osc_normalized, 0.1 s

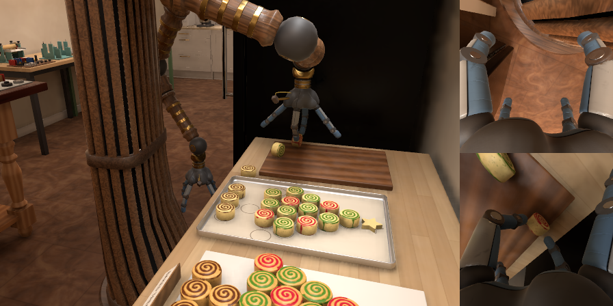R 520 135 951, 0 -1 -100, 23 97 0, 57, tips 0 -39 179, 146 0 158, 0 38 179, -144 0 160. L 66 298 524, -1 0 -100, -47 -88 0, 195, tips 0 110 179, 110 0 179, 0 -110 179, -110 0 179. Base. Camera 540 -1284 1442, -19 91 -38, 98 20 0

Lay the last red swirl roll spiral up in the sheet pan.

[-0.001, 0.002, -0.033, 0.000, 0.000, 0.000, 0.41, 0.000, 0.000, 0.000, 0.000, 0.000, 0.000, 0.000, 0.000, 0.000, 0.000, 0.000, 0.000, 0.000, 0.000, 0.000, 0.000, 0.000, 0.000, -1.00, 0.000, 0.000, 0.000, 0.000, 0.000, 0.000, 0.000, 0.000, 0.000, 0.000, 0.000, 0.000, 0.000, 0.000, 0.000]
